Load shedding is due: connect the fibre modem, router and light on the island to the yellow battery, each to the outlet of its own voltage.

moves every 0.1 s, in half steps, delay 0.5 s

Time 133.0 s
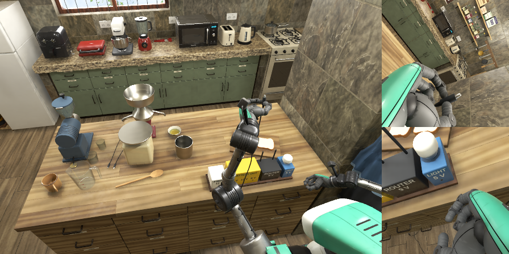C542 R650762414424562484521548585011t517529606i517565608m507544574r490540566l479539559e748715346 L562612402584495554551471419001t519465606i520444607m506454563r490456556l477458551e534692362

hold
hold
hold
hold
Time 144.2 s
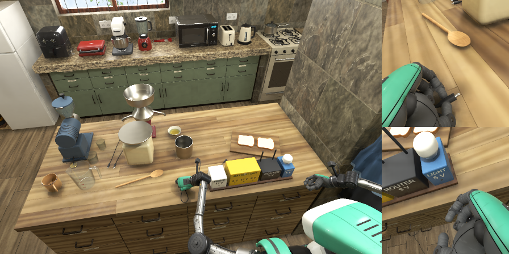C542 R650762414424562484521548585011t517529606i517565608m507544574r490540566l479539559e748715346 L485790446494589545599500514000t519465606i519444608m506454562r490457555l478458550e511758343

Lt500493497i502509494
Li502509494
L500506498
L500510498
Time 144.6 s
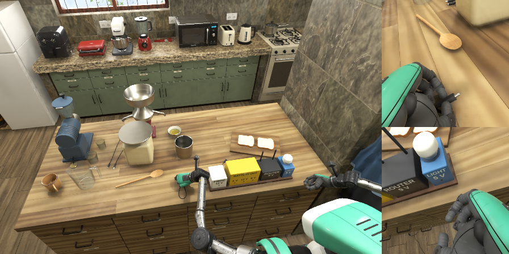C542 R650762414424562484521548585011t517529606i517565608m507544574r490540566l479539559e748715346 L484790450494589545599500514000t518465606i519444608m506454563r490457555l478458551e513758346

L500512500
L500512500
L500512500t502490495i499509495m500500501
L500498500t502487493i499511494
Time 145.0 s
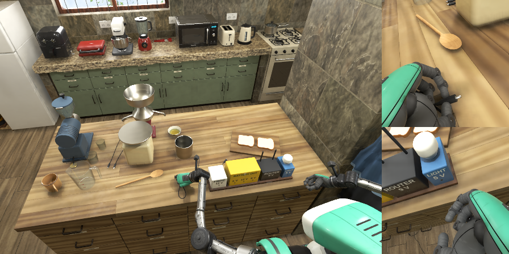C542 R650762414424562484521548585011t517529606i517565608m507544574r490540566l479539559e748715346 L484791449494589545599500514001t517465606i522445608m506455562r490457555l478458551e513759346

Lt502486493i499512493
L498500500
hold
hold
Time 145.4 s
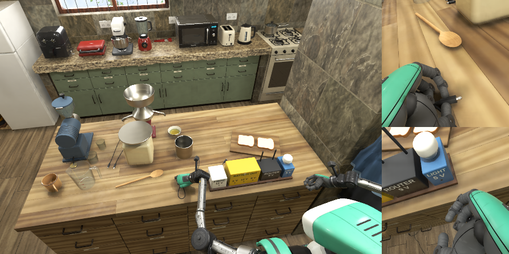C542 R650762414424562484521548585011t517529606i517565608m507544574r490540566l479539559e748715346 L484792450494589545599500514001t517466606i522445607m506455562r490457555l478458551e513759346

hold
Lt501490495i501511494
Li501510495
L500502500i500511494
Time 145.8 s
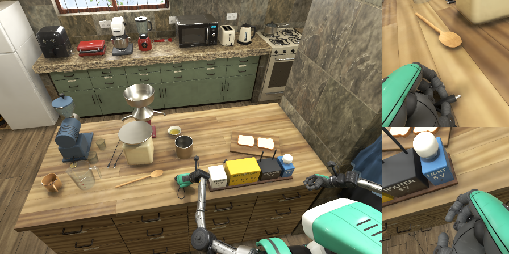C542 R650762414424562483521548585011t517529606i517565608m507544574r490540566l479539559e748715346 L484792449494589545599500514000t517465606i519444608m506455563r490457555l478458551e513759346

L500506500t503488494
L500508500t503488493i502512493
L500508500t503485492i503514492
Lt502483491i503515490
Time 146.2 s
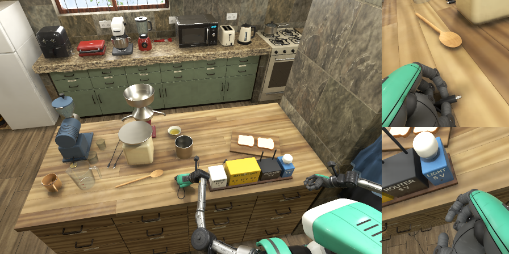C542 R650762414424562484521548585011t517529606i517565608m507544574r490540566l479539559e748715346 L484792449494589545599500514000t516465607i521445608m506455563r490457555l478458551e513759346

L500508500t503481489i504517488
Lt503480488i504519487
L500508500t503478487i504520486
hold
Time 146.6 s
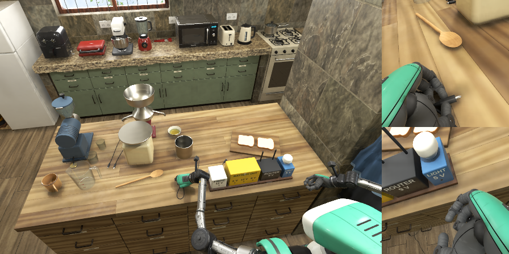C542 R650762414424562484521548585011t517529606i517565608m507544574r490540566l479539559e748715346 L484792449494589545599500514000t517465606i519445608m506455563r490457555l478458551e513759346

L504494498502500498500
L508474494502498496500
L518448484508496490500
L526430468516494480500t503483490i504517489m500500499
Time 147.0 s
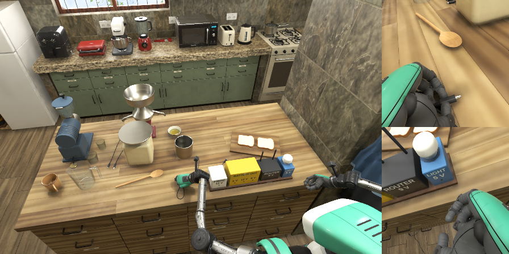C542 R650762414424562484521548585011t517529606i517565608m507544574r490540566l479539559e748715346 L484792449494589545599500514000t517465606i519445608m506455563r490457555l478458551e513759346

L540434448520494474500t502486492i503514491
L550450432522494472500t502484490i503516489e462486424
L560472424520496472500t503482489i504518488
L566486422520500474500t503480487i504520486m500500501
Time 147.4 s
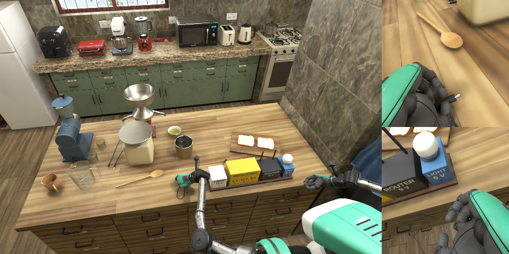C542 R650762414424562483521548585011t517529606i517565608m507544574r490540566l479539559e748715346 L487785447497587549599494516000t517464607i519444609m506455563r490457555l478458551e512758344

L574494426516502474500t503479486i504521485
L580496432510504472500
L586496446502508470500e482452446
L590494458494512466500e490466472
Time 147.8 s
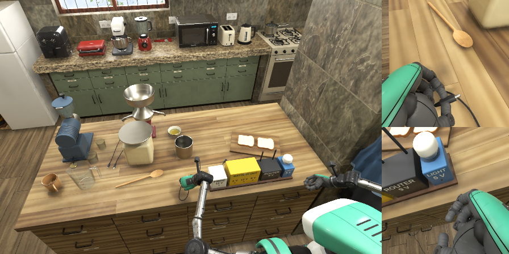C542 R650762414424562483521548585011t517529606i517565608m507544574r490540566l479539559e748715346 L496776436509579561595475517000t517464607i519444609m506455562r490457555l478458551e504756330

L590496468490514466500
L590500474486514466500
L588514478484514468500
L582530480482514470500
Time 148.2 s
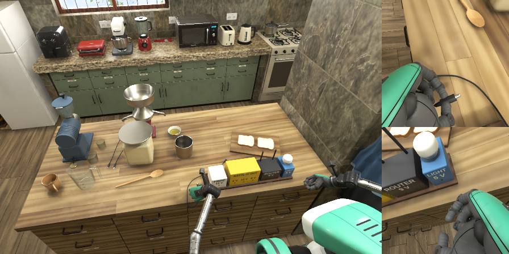C542 R650762414424562483521548585011t517529606i517565608m507544574r490540566l479539559e748715346 L513775422525570567589457512000t517464607i519444609m506455563r490457555l478458551e499748314

L562540482484514476500
L536538488488510482500
L516526492492506490500
Lt502483489i503517488m500500499
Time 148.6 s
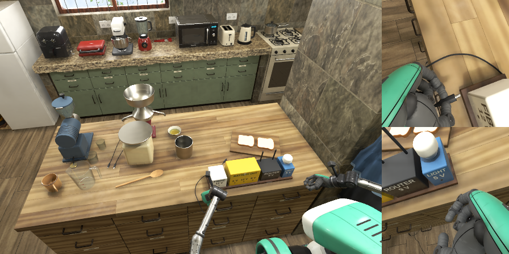C542 R650762414424562484521548585011t517529606i517565608m507544574r490540566l479539559e748715346 L532776416547567557578438509000t517464607i519444609m506455563r490457555l478458551e499749314

Lt502488493i503513492l500500499
Lt501490494i502511493
hold
hold
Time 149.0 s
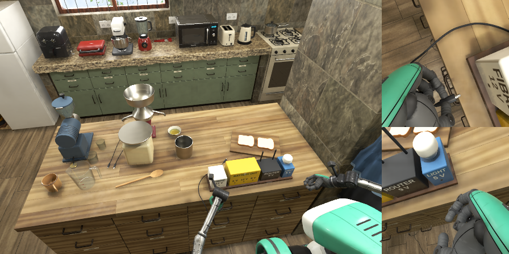C542 R650762414424562484521548585011t517529606i517565608m507544574r490540566l479539559e748715346 L542783412559565547570429510000t517464607i519444609m506455563r490457555l478458551e501754316

L500500500
hold
hold
hold
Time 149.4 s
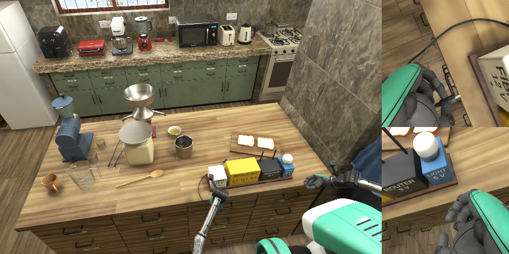C542 R650762414424562484521548585011t517529606i517565608m507544574r490540566l479539559e748715346 L542783412559566547570429510000t517465607i519445609m506455562r490457555l478458550e501754316

hold
L498498512
L496494526498500500500
L494492544492500498500
L492492552486500498500
L494494546486500498500
L496496532490500498500t502488494i503512493m500500501l500500501
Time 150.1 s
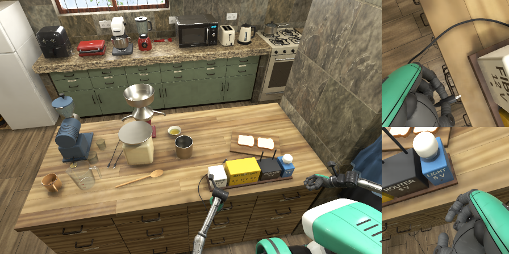C542 R650762414424562484521548585011t517529606i517565608m507544574r490540566l479539559e748715346 L542783413559566547570429510000t517465606i519445609m506455562r490457555l478458550e501755317

L496498518t502489495i502511494
L498498512
L498500508
L498500508t501489494
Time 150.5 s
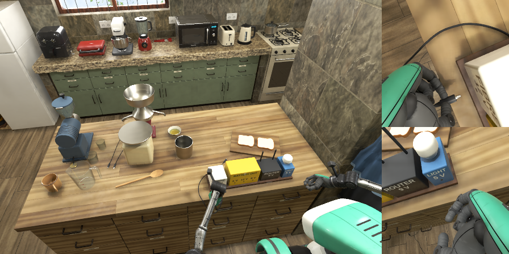C542 R650762414424562484521548585011t517529606i517565608m507544574r490540566l479539559e748715346 L540782421560568542569429515000t517465606i519445609m506455562r490457555l478458550e506760330

L498500506
L498500506t502488493i502512492
Lt502486492i502514491
Lt503484490i503515489
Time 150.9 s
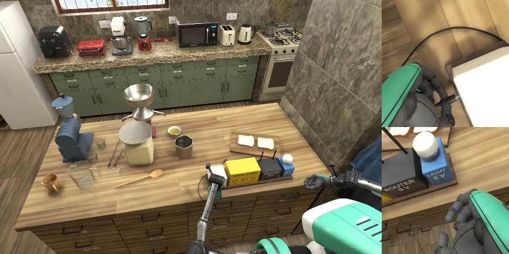C542 R650762414424562484521548585011t517529606i517565608m507544574r490540566l479539559e748715346 L540782425561569540568429518000t517465607i519445609m506455563r490457555l478458551e508761334

Lt504482489i504517488
Lt504480487i504519486
Lt505478485i505520484
L500498504t504478486
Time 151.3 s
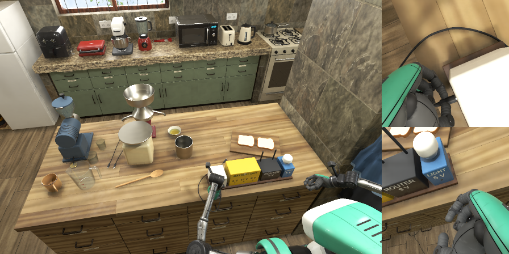C542 R650762414424562484521548585011t517529606i517565608m507544574r490540566l479539559e748715346 L540782426561569540568429517000t516465607i519445609m506455563r490457555l478458551e508761334

L500498506
L498498508
L498498510
L498498512
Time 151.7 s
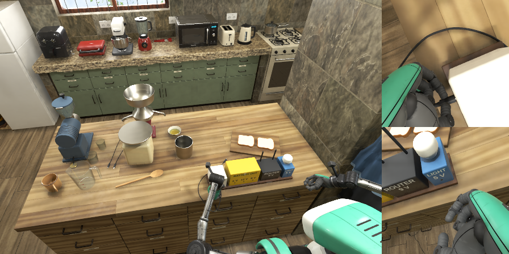C542 R650762414424562484521548585011t517529606i517565608m507544574r490540566l479539559e748715346 L540782426561569540568429517000t516465607i519445609m506455563r490457555l478458551e508761334

L496500514
L496500514
L496498514
hold
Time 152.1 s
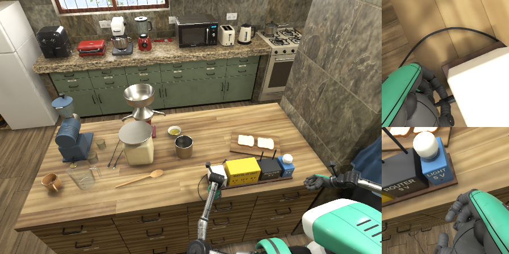C542 R650762414424562484521548585011t517529606i517565608m507544574r490540566l479539559e748715346 L540782427561569540568429518000t516464606i518444609m506455563r490457555l478458551e509761335

L498498510
hold
hold
L498498504
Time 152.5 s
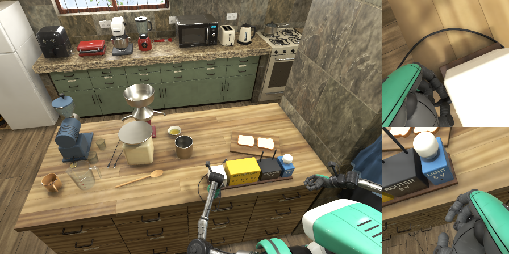C542 R650762414424562484521548585011t517529606i517565608m507544574r490540566l479539559e748715346 L540782428561569540568429518000t516464606i518444609m506455563r490457555l478458551e509761336

L498498498
L500498496
L500498494
L500498494
Lt504480488i504519486
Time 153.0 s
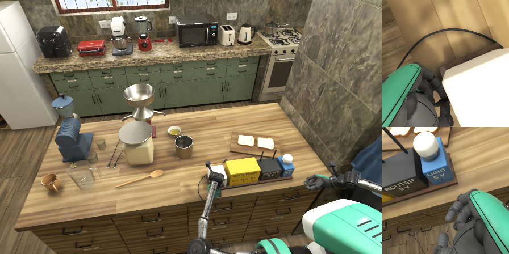C542 R650762414424562484521548585011t517529606i517565608m507544574r490540566l479539559e748715346 L540782428561569540568429518000t516464606i518444609m506455563r490457555l478458551e509761336

Lt504478486i505520485
Li505520484
Lt503483490i503516489
Lt501494497i501506497
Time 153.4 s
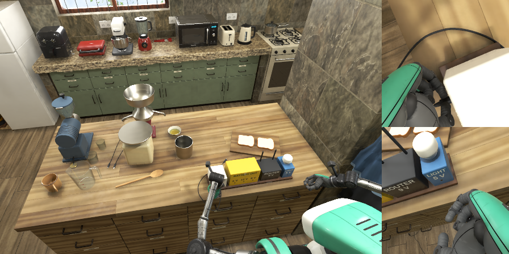C542 R650762414424562484521548585011t517529606i517565608m507544574r490540566l479539559e748715346 L540782428561568540568429517000t517464607i519445609m506455563r490457555l478458551e509761336

L500498498t500501500i500499500
L498498498t500501500
Lt500502500i500498500
L498496496t500502500i500498500
L496492494t500506500i499493499m500501502r500501501l500501501
L490484482504500502500t500507500i499492499m500501505r500503503l501502505
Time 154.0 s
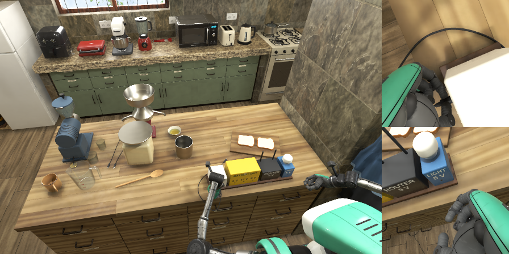C542 R650762414424562483521548585011t517529606i517565608m507544574r490540566l479539559e748715346 L540782427561569540568429518001t518465607i518444609m506455563r490457555l478458551e509761336

L482472470508502506500t500503499i499494499m500500506r500501505l500501503
L476444464514506512500m500500506r500503505l501502505
L472418468520508520500m500500505r500501506l500500503
L476406480524510524500t500499500m500501505
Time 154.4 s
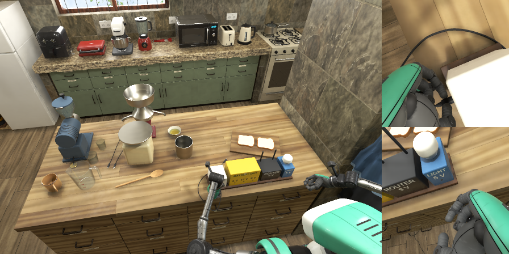C542 R650762414424562483521548585011t517529606i517565608m507544574r490540566l479539559e748715346 L539781427561569540568429517006t517469607i518440609m506455563r490457556l478458551e508761335

L480404490524510526500r500499503l500500502
L480404500524510526500i500501500r500500502
L476404504522508528500m500500501
L468410508520508530500l501500501
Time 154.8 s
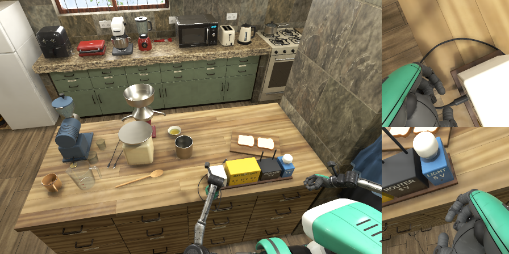C542 R650762414424562483521548585011t517529606i517565608m507544574r490540566l479539559e748715346 L533768420555570546576436506012t518472606i517434608m506456571r490460563l478460557e503755327

L456418510518506532500l501501501
L442432514516504532500
L432446516514502532500e492472486
L422460518512502534500
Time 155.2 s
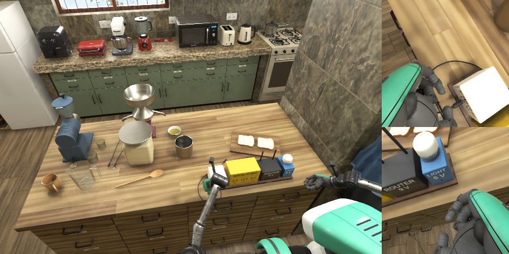C542 R650762414424562484521548585011t517529606i517565608m507544574r490540566l479539559e748715346 L528748420544571555587452491011t518471607i517435608m506456574r490460565l478460558e501748326

L418472520510500536500
L414484520506500536500
L408490522500498536500
L404498524490498530500
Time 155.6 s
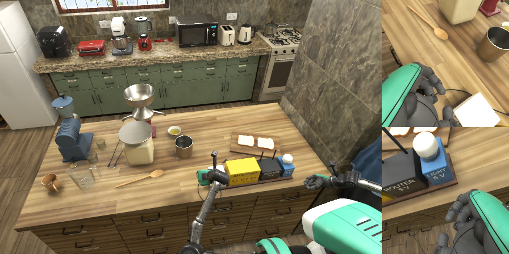C542 R650762414424562484521548585011t517529606i517565608m507544574r490540566l479539559e748715346 L515734424529573561596475484010t518471607i517435608m506456574r490460566l479461559e499743326

L402504524480498524500
L406514524472498520500
L414522522468498514500
L436524518474498510500
